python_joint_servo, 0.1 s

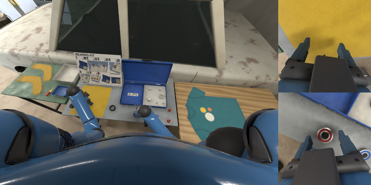R joints -43 -13 124 -4 -94 13, 333 1 53, 27 15 -95, 49 -87 0, 74. L joints 32 6 108 0 -103 -70, 433 440 64, 15 10 -98, -60 -79 -17, 78. Torso joints 704. Base. Head 0 60. Camera 97 0 793, 50 0 -87, 0 -100 0
right.servo_j([-0.759, -0.221, 2.158, -0.077, -1.635, 0.232])
right.gripper.move(0.074)
left.servo_j([0.563, 0.101, 1.880, -0.005, -1.805, -1.219])
left.gripper.move(0.078)
torso.move(0.704)
base.move(0.000, 0.000, 0.000)
head.move(-0.002, 1.048)

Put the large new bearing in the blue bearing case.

right.servo_j([-0.765, -0.230, 2.094, -0.082, -1.555, 0.242])
